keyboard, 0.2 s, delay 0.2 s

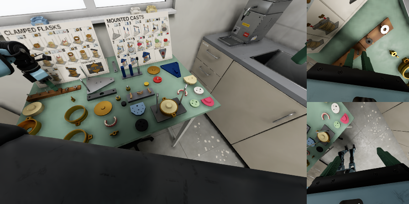R 347 107 179, 0 100 0, 99 0 -14, 110. L -561 416 404, 1 100 0, 84 -1 -54, 22. Base. Head 8 54. Camera 1340, 0 81 59, 100 0 0

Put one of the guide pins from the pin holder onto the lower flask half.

-
